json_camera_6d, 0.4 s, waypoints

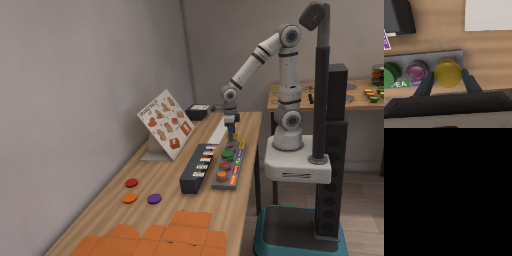R 206 37 1484, 13 91 40, 27 -42 87, 59. Base. Camera 730, -13 -91 -39
{"arm": {"position": [0.206, 0.037, 1.484], "rotation": [-0.954, 0.008, 0.299, 0.269, -0.418, 0.868], "gripper": 0.059}, "base": [0.000, 0.000, 0.000]}

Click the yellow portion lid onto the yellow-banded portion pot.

{"arm": {"position": [0.207, 0.045, 1.488], "rotation": [-0.954, 0.009, 0.299, 0.269, -0.416, 0.869], "gripper": 0.049}, "base": [0.000, 0.000, 0.000]}
